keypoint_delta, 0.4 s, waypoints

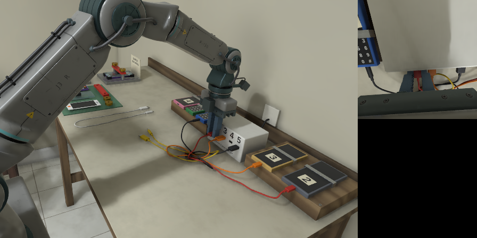R 136 404 753, -2 100 -1, 53 0 -85, 15. Base. Camera 1278, 3 44 90, 100 -8 0

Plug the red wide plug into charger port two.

R501501501510500488494500513 B501500500
